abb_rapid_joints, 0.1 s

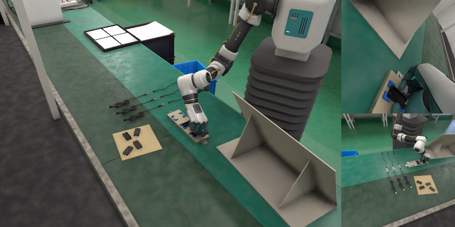R joints 6 21 106 49 -77 -60, 453 -249 11, 20 -6 -98, 45 89 4, 14, tips 17 26 106, 17 68 107, 6 44 68, -10 41 60, -22 40 55. Torso joints 328. Base. Camera 1271 106 810, -68 -40 -61, -50 86 -1
MoveAbsJ [5.8,21.1,106.1,49.0,-77.4,-59.8], vmax, fine, tool0;
g_MoveTo 14.4;
Set_thumb [16.9,26.4,106.3];
Set_index [17.4,68.0,107.1];
Set_middle [6.4,43.6,67.6];
Set_ring [-9.8,41.1,60.4];
Set_little [-21.6,40.3,54.5];
Set_torso [328.5];
Set_base [0.0,0.0,0.0];

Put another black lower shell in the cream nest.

MoveAbsJ [5.9,21.4,106.9,49.2,-77.8,-59.1], vmax, fine, tool0;
g_MoveTo 19.7;
Set_thumb [15.9,22.6,106.3];
Set_index [16.5,71.3,107.5];
Set_middle [6.4,43.6,72.3];
Set_ring [-9.8,40.1,63.3];
Set_little [-21.6,39.3,57.6];
Set_base [0.1,0.1,0.0];
